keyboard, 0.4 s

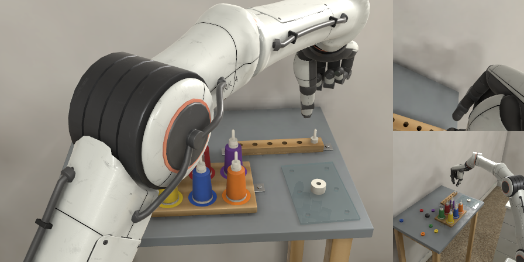R 200 501 838, 1 100 8, 23 -8 97, 4, tips 21 48 176, 22 85 178, 9 62 105, -14 57 94, -30 55 84. Camera 627, -3 55 83, 100 5 0

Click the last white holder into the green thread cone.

> d23 f41 w12 x1
